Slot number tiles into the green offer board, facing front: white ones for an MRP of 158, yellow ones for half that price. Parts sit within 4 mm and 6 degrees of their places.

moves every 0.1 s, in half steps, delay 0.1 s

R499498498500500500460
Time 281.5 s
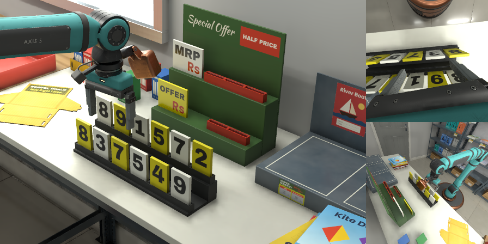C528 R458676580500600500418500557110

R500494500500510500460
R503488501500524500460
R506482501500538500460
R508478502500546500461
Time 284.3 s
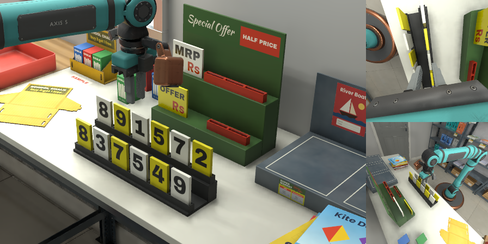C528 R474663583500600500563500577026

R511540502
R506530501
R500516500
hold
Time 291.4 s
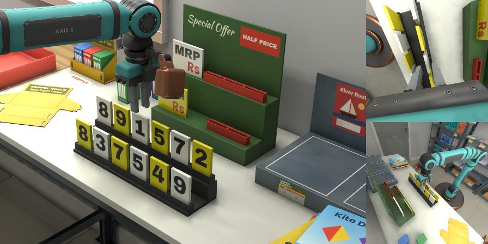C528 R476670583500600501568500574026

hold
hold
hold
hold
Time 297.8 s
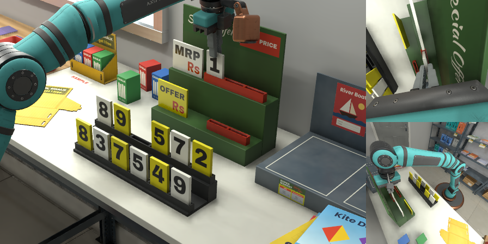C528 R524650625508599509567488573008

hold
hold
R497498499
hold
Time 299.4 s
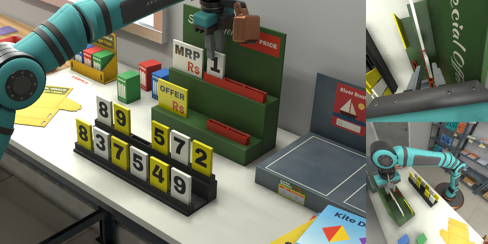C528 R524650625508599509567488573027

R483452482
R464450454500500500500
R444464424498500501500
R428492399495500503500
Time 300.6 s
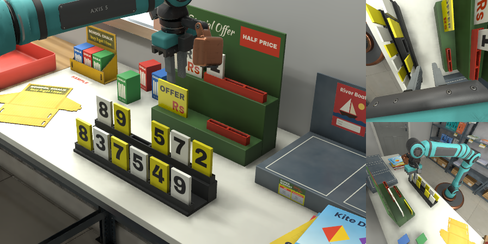C528 R495653585504600505568494573027

R418538384493500504500
R421548389
R427564398493500504500
R439586413
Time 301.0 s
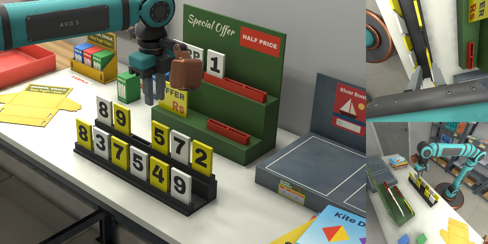C528 R484659570502600503568496573027

R453600433495500503500
R469600458
R482586476497500502500
R491558489
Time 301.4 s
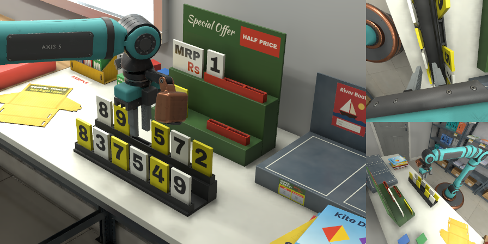C528 R477674559500600501568499573027

R495532496
hold
hold
hold
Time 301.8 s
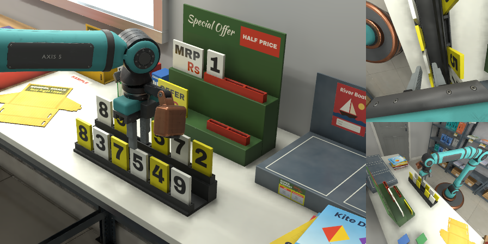C528 R477680559500600500568500574027

R497500499
R497508499
R497520499
R497528499
R497530499
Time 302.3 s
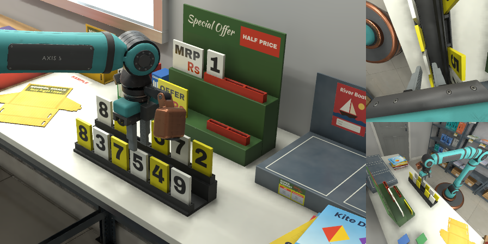C528 R477682559500600500568500573027

R497522499
hold
hold
R499500498500500500474
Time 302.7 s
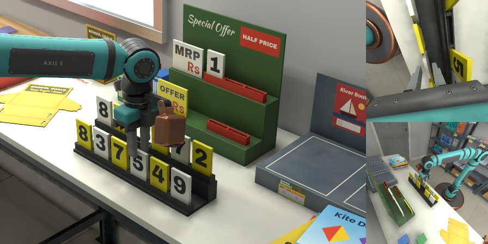C528 R477686559500600500568500574027

hold
hold
hold
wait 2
R497472499
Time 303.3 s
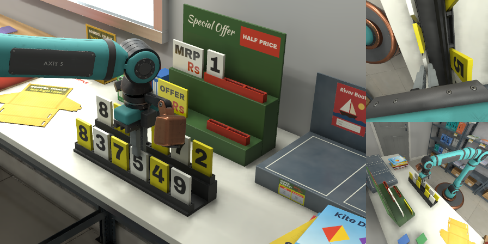C528 R477686559500600500568500574007

R497444499
R497402499
R497374499
R498354501502500499500
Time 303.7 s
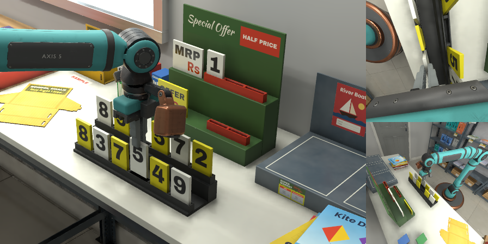C528 R477675559500600500568500573007

R499346503
R508346512
R521354524502500499500
R547384553
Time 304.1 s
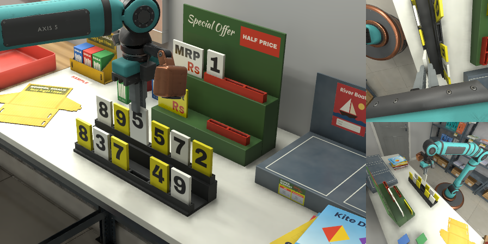C528 R477654559501600501568499573007

R574420578
R596454597
R609472605502500499500
R614480606
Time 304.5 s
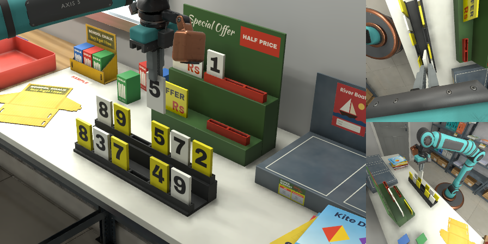C528 R489642571501600501568499573007

R614482606
R614484606
R616486605502500499500
R614488606503500498500
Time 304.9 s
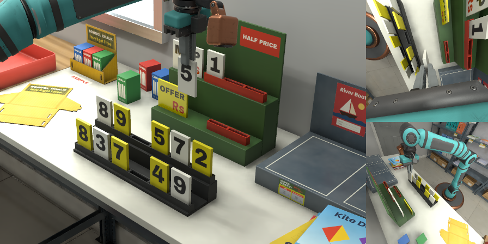C528 R507639587501600501568498573007

R614488606
R608492608
R603496604
R583514589
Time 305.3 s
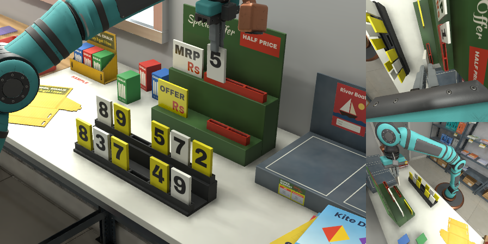C528 R525637603502600502568497574007

R563532569
R536536543
R517526522
hold
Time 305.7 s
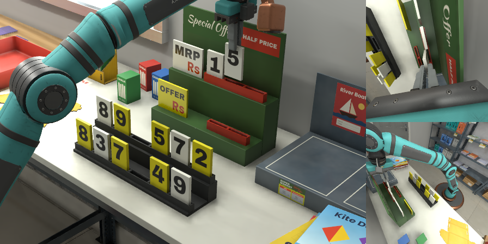C528 R535641613502600502568497574007

hold
hold
R497498499
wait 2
R497498499
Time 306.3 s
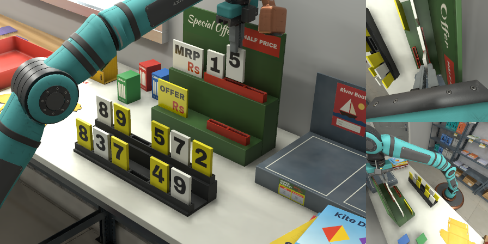C528 R536642614502600503568497573007

R496502498
R496508498501500497500
R496510498
R497512499
R497512499
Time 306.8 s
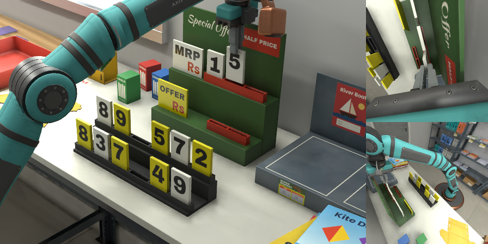C528 R536644614503600503568496573007

R497512499502500499500
R497512499505500497500
R497512499507500493500
R497512499511500491500
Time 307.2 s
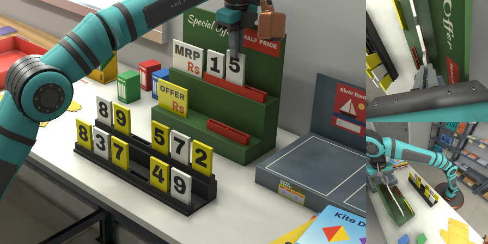C528 R536646614503600503568495573007

R498512501512500489500
R498512501
R498512501507500493500
R498512501
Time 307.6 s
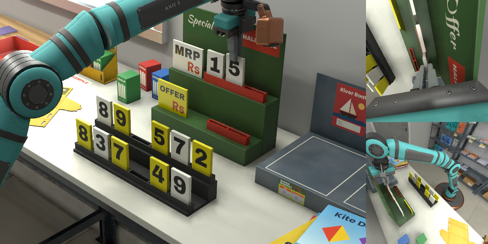C528 R536648614508599509567488573008

R498512501
hold
hold
hold
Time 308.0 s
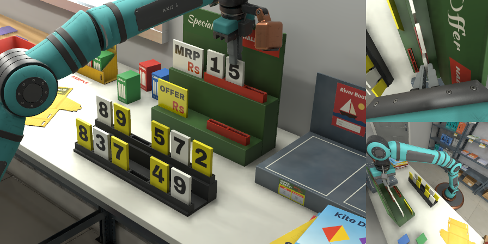C528 R536651614509599509567487573008

R498500501500500500518
hold
hold
hold
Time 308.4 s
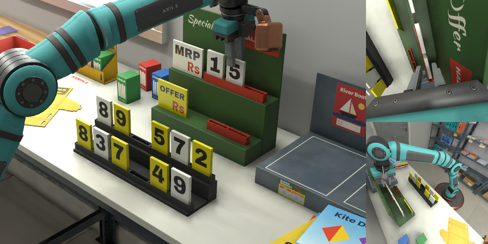C528 R536651614509599509567487573026

R494494499
R491476497
R481448493
R449440488498500501500
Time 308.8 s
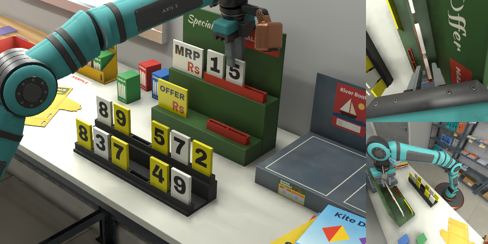C528 R536651614509599509567487573026

R408454485
R372482485495500503500
R352506484495500503500
R346522485496500505500
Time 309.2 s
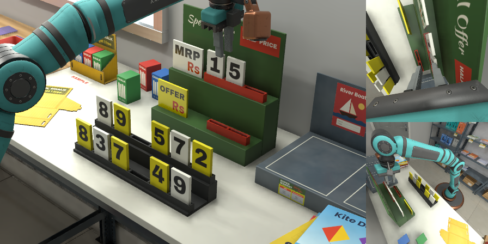C528 R525644612508599509567488573026

R346530485496500505500
R345530484494500506500
R343530485
R343530485493500504500
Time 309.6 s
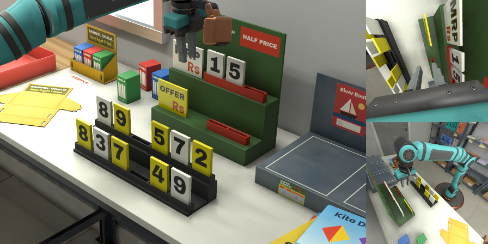C528 R502648610506600506568491573026

R343530485494500506500
R345532484
R346534485494500506500
R351544486
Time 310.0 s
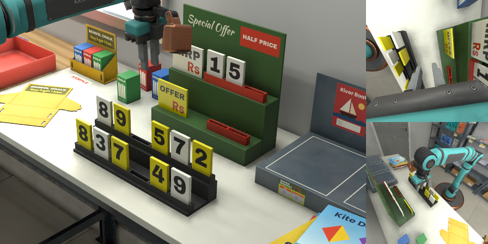C528 R478653609503600503568495573026

R359558486494498506500
R388570488
R422576492
R458564495
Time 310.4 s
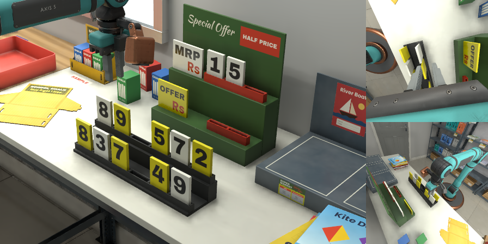C528 R455663607501600501568499574026

R481542496
R492520498
hold
hold
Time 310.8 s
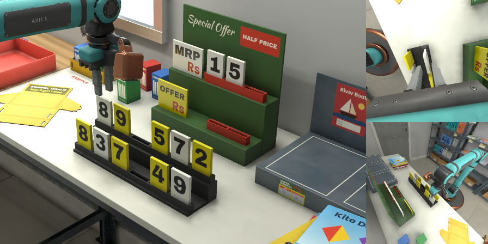C528 R451670607500600500567500574026

hold
R499508498
R499518496
R499528496
R501530497
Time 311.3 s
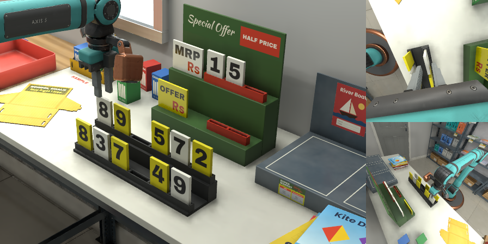C528 R451671607500600500567500574026

R499522498
hold
hold
R499498498500500500474
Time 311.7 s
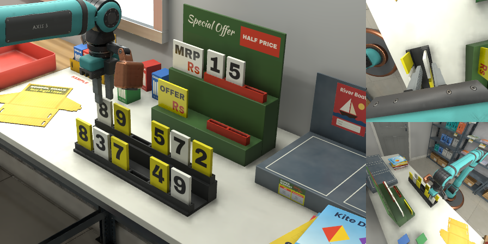C528 R451675606500600500567500574026

R499498498
hold
hold
hold
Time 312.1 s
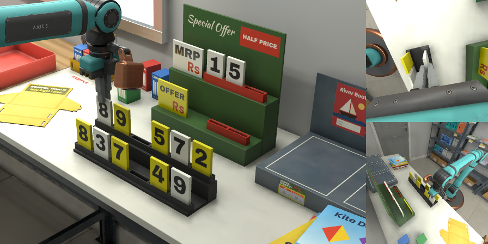C528 R451675606500600500567500574007

hold
R499474498
R499446498
R497404499
R501376502
R511360512
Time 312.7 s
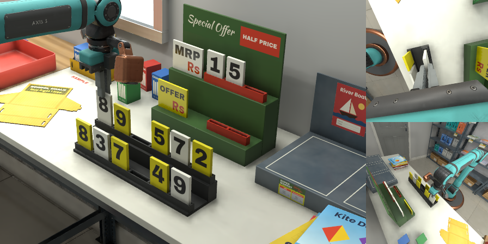C528 R451670606500600500567500574007

R528362527
R563390540
R597424544502500499500
R625454525
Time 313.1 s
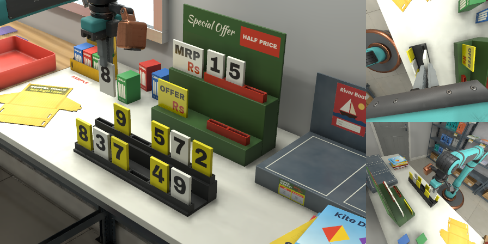C528 R455649609500600500567500574007

R641472499
R648478473
R651482459501502497500
R649484453
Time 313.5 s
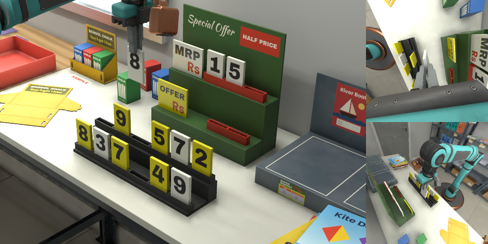C528 R475643611500600501567499574007

R649484453
R648484451501500497500
R648484451
R648484451
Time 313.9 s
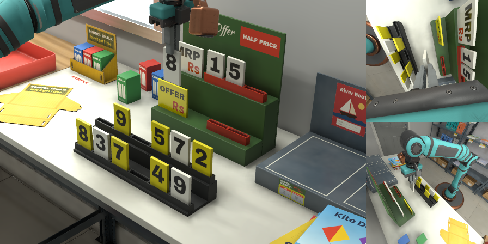C528 R498641604501600501568498573007

R646484453501500497500
R648484459
R646484470
R635488496502500499500
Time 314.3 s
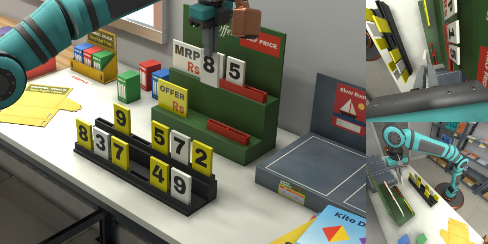C528 R521638597502600502568498574007

R619494524
R595506542502500499500
R570524547
R546532539
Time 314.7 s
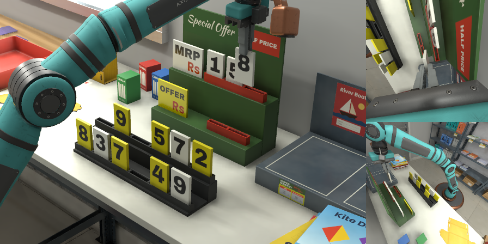C528 R542637597502600503568497574007

R521528524
R506516513
hold
hold
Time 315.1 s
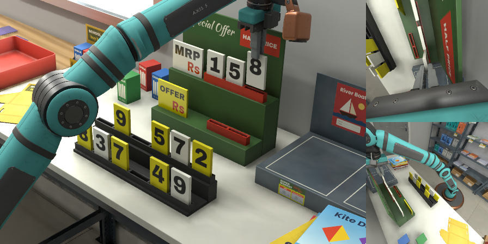C528 R548642602502600503568497574007

hold
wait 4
R494496499
hold
hold
